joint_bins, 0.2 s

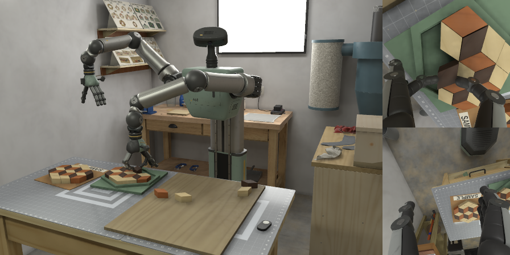R joints -10 137 2 93 -74 45 15, 445 -534 1273, 0 0 -100, 0 100 0, 126, tips 0 -75 145, 23 74 147, 0 74 147, -23 74 147. L joints 103 -14 -122 61 -64 28 -30, 576 -94 1010, 0 0 -100, 96 -29 0, 29, tips 0 26 129, 23 -90 139, 0 -21 131, -23 -86 141. Torso joints 836. Base. Camera 1684 994 1570, -80 -56 -23, -57 82 -2

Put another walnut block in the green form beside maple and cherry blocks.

128 128 128 128 128 128 128 255 128 128 128 128 128 128 128 128 128 128 128 128 125 127 127 126 129 127 128 29 128 128 128 128 128 128 128 128 128 128 128 128 128 128 128 128
